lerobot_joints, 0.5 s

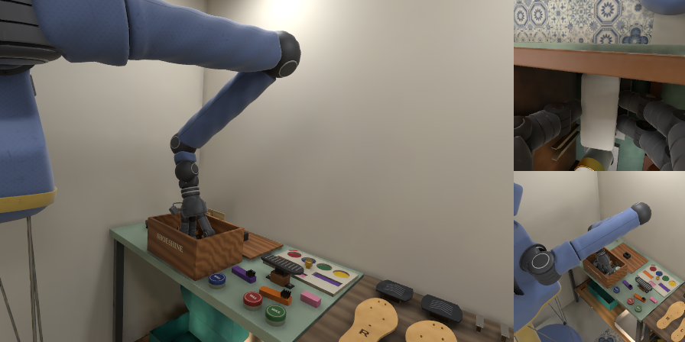R joints 101 17 -132 122 -71 -5 106, 549 -180 56, -3 -35 -93, 10 93 -36, 37, tips 0 -30 177, 15 29 178, -15 30 178. Torso joints 777. Base. Camera -38 -796 421, 81 57 -11, 58 -81 7
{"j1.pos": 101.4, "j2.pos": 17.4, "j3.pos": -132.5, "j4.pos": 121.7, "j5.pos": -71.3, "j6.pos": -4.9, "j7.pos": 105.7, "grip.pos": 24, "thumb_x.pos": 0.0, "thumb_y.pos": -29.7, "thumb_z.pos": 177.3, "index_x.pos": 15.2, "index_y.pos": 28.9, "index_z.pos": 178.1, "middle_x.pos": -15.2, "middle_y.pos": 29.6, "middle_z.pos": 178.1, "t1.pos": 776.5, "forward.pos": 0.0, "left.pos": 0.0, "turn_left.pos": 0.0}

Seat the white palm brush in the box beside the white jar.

{"j1.pos": 101.1, "j2.pos": 17.4, "j3.pos": -132.6, "j4.pos": 121.6, "j5.pos": -71.2, "j6.pos": -5.2, "j7.pos": 105.7, "grip.pos": 15, "thumb_x.pos": 0.0, "thumb_y.pos": -29.5, "thumb_z.pos": 178.0, "index_x.pos": 15.2, "index_y.pos": 29.0, "index_z.pos": 178.9, "middle_x.pos": -15.2, "middle_y.pos": 29.8, "middle_z.pos": 178.9, "t1.pos": 776.6, "forward.pos": 0.0, "left.pos": 0.0, "turn_left.pos": 0.0}
